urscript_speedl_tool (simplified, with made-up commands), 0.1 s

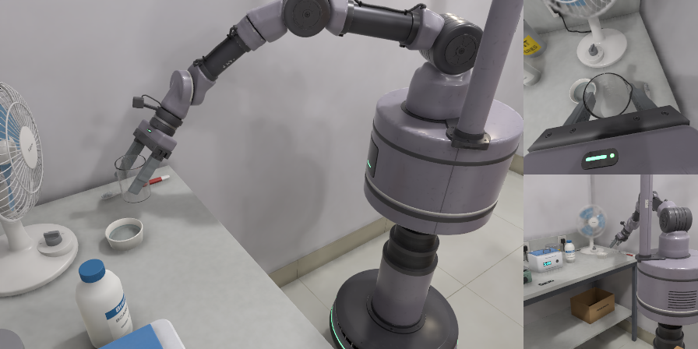R -322 539 813, -55 72 -43, -62 0 79, 73. Camera 1433, 0 54 84, 100 1 0

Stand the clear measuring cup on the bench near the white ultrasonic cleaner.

speedl(in_tool([-0.042, -0.182, -0.050, 0.11, 0.03, -0.13]), a=5)
rq_move(127)
